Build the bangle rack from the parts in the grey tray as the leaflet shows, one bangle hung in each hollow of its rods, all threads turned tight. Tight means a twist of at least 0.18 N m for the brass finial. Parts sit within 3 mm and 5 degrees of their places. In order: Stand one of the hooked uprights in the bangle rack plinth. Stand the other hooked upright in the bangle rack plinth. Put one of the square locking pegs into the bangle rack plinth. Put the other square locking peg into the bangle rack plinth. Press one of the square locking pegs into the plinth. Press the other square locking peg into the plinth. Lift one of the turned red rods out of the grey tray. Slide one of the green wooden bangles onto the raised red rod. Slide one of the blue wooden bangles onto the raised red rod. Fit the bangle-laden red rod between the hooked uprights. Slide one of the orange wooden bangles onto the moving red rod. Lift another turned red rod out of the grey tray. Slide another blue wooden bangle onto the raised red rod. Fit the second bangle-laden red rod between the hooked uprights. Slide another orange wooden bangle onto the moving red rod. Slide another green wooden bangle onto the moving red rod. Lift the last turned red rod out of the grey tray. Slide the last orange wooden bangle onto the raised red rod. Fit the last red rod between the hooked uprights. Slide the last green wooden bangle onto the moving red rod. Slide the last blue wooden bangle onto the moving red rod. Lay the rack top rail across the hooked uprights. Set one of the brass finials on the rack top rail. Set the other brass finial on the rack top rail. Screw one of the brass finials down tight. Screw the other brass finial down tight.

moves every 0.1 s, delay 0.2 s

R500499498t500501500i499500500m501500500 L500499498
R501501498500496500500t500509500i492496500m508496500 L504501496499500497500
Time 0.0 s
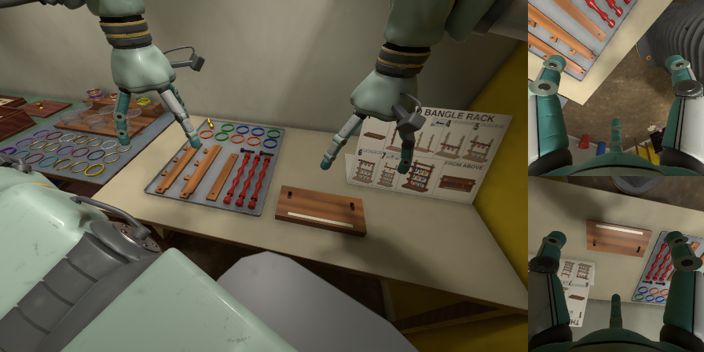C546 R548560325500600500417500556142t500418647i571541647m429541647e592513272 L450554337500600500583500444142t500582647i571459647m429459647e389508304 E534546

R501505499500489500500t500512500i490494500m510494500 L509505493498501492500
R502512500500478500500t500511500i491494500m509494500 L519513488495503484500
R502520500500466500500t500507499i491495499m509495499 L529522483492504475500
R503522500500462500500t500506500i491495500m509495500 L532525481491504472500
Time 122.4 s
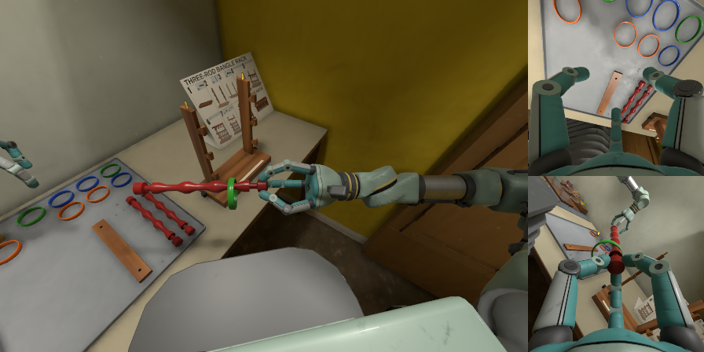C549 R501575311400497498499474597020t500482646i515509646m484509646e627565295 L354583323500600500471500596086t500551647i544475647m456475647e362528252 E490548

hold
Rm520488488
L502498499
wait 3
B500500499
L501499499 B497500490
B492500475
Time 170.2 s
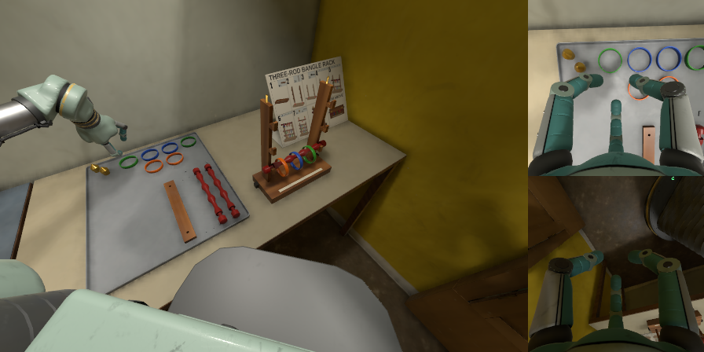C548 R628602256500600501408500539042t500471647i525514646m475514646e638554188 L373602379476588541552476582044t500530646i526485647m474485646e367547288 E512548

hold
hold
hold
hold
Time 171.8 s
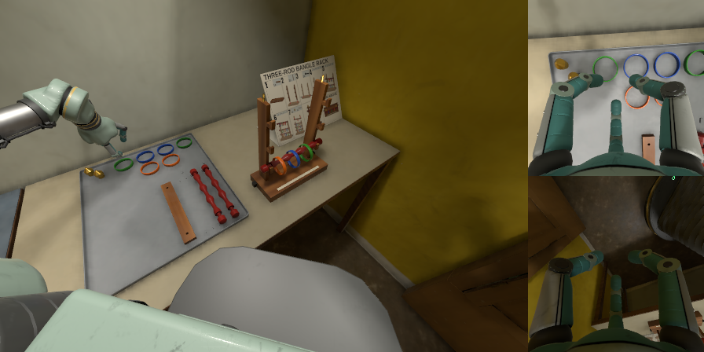C549 R628602256500600500408500539042t500471647i525514646m475514646e638554188 L368607383476588540552477582044t500530646i526485647m474485646e368547290 E512548

L482513509
L492504503
hold
hold
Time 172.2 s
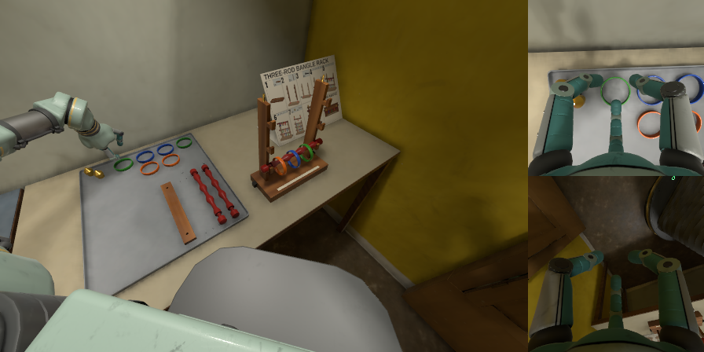C549 R628602256500600500408500539042t500471647i525514646m475514646e638554187 L356617390475588540549476584044t500530646i526485647m474485646e372551297 E512548

hold
hold
hold
L501504499
L501511499500499500500
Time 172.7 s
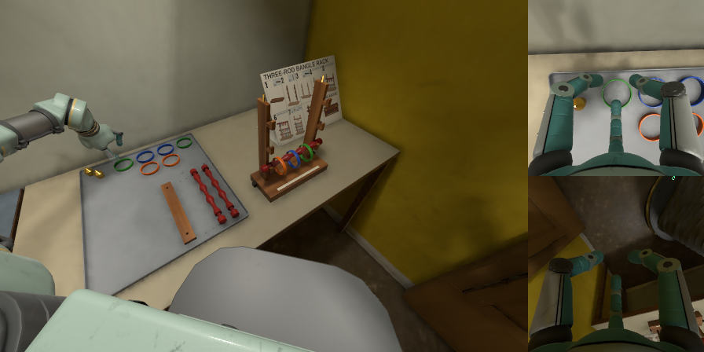C549 R628602256500600500408500539042t500471647i525514646m475514646e638554187 L355618390475588540549476584044t500530646i526485647m474485646e372551297 E512548

L502518499
L501521499
L501520499
L500517498
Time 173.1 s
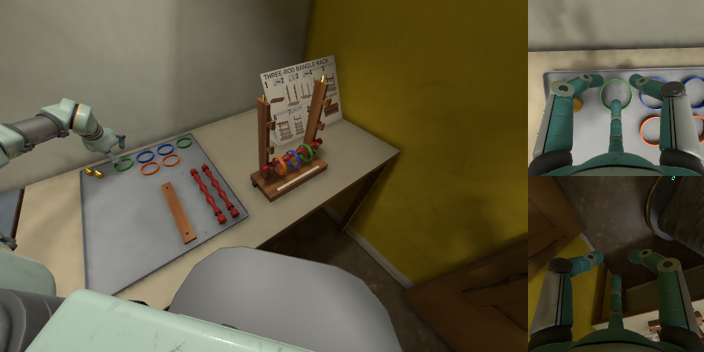C549 R628602256500600500408500539042t500471647i525514646m475514646e638554187 L356622390475588540549476584044t500530646i526485647m474485646e373552298 E512548

L501511496500500500500
L503506493
L507502488
L510501482
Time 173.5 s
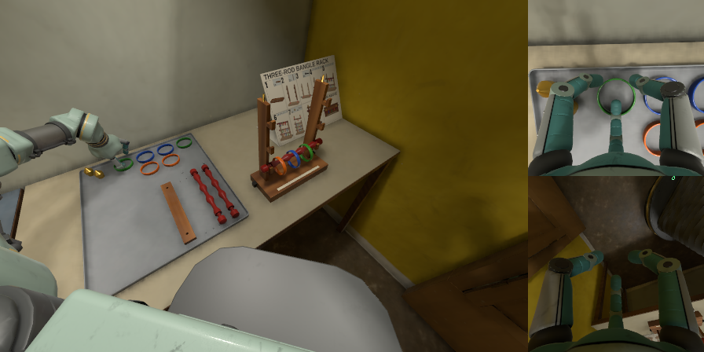C549 R628602256500600500408500539042t500471647i525514646m475514646e638554187 L356628390474588540549476584044t500530646i526485647m474485646e374555299 E512548

L512501477
L512500475m497498501
L513500474t500499500
L513500474
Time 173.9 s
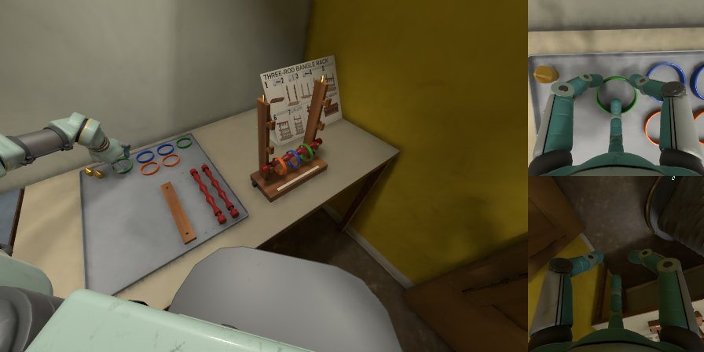C549 R628602256500600500408500539042t500471647i525514646m475514646e638554187 L359628384474588540549476584043t500531647i526485647m476487646e370554295 E512548

L513500475m496497502
L513500475
L513500475t500499500m495497502
L513501474m495497501
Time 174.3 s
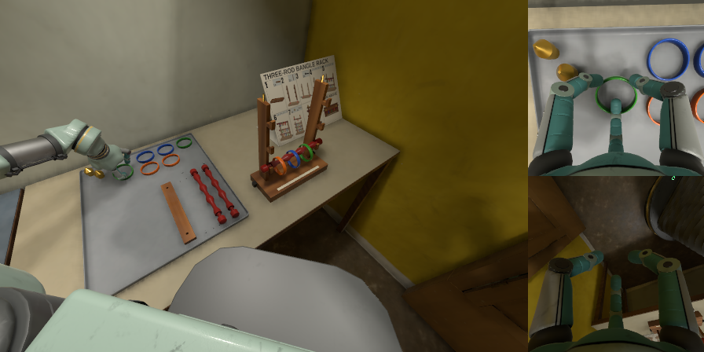C549 R628602256500600500408500539042t500471647i525514646m475514646e638554188 L364628376474588540549476584043t500530647i526485647m476486646e366554287 E512548

L513501475
L512500476m495497501
L509496481499500500500m494497501
L506491488
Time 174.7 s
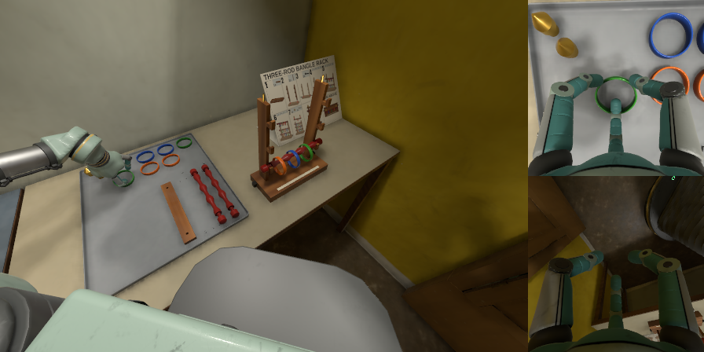C549 R628602256500600500408500539042t500471647i525514646m475514646e638554188 L369628367474588540549476584043t500530647i526485647m476486647e363554281 E512548

L502480495m495497501
L499470500m501500500
L499468502m503502499
L499474502
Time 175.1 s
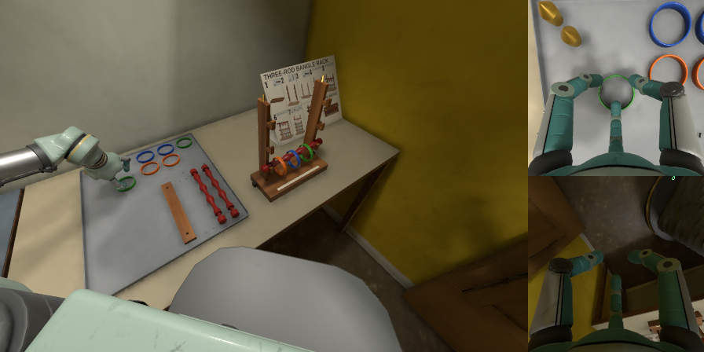C549 R628602256500600500408500539042t500471647i525514646m475514646e638554188 L371624364474588539549477584047t500530647i526485647m470483648e362554277 E512548

L499485500
L499492500m501501500
hold
hold
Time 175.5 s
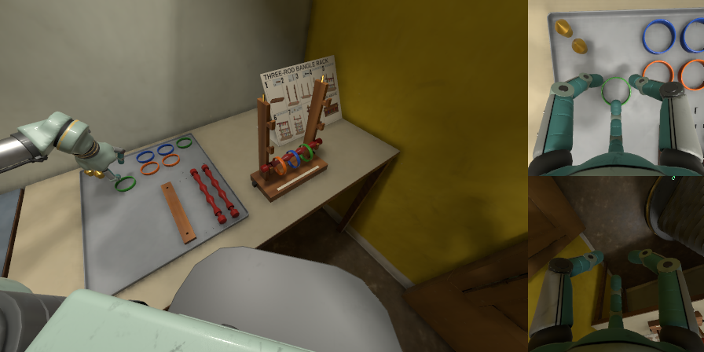C549 R628602257500600500408500539042t500471647i525514646m475514646e638554188 L370616364475588539549477584044t500530647i526485647m473485647e361553276 E512548

hold
L508499497499502499500t500501500i501500500
L518498495496504499500
L535497492493508497500
L549496490489511497500
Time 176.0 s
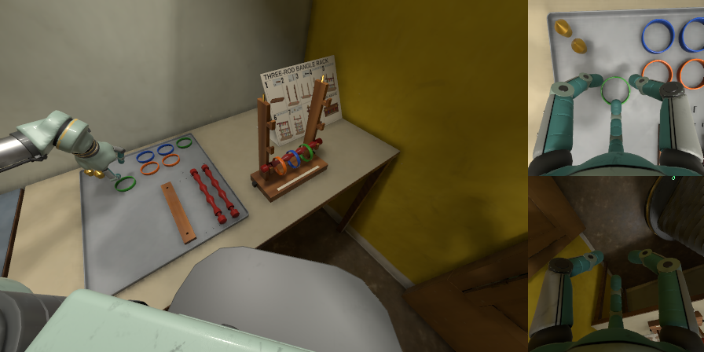C549 R628602256500600500408500539042t500471647i525514646m475514646e638554188 L372616364476589539550477584044t500530647i526485647m474485647e362552276 E512548

Re501500501 L561496488487514496500e510491525
L567495487485515495500
L569495486485515494500
L569496485485516494500
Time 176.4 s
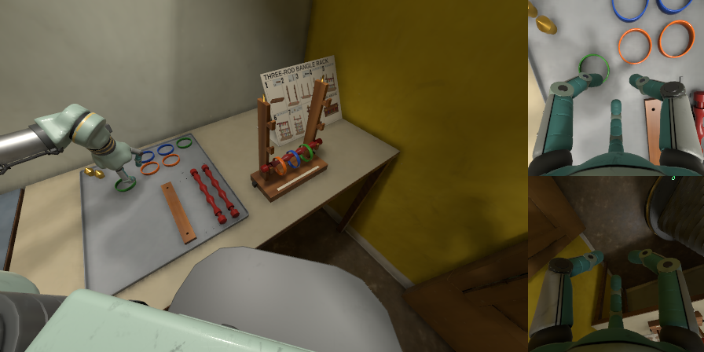C549 R628602257500600500408500539042t500471647i525514646m475514646e638555188 L389616361484594529560486579045t500531647i527485647m474485647e364552281 E512548

L569496485485516494500e524490539
L569496485485515495500
L568500486486514496500
L566507486489511496500
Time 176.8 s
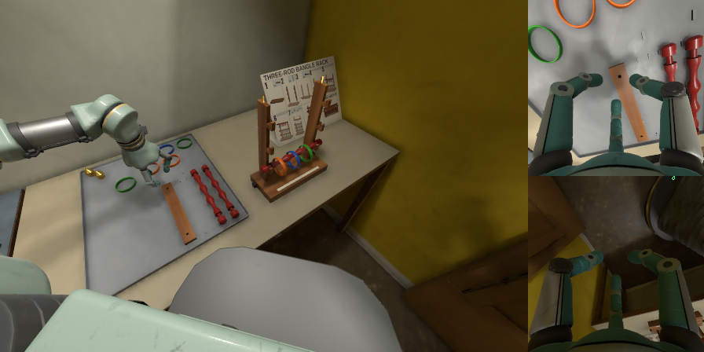C549 R628603256500600500408500539042t500471647i525514646m475514646e638555188 L415615355495599513574495567045t500531647i527485647m474485647e370548293 E512548

L561516487492508497500
L554521488
L542520490498502499500
L529516492
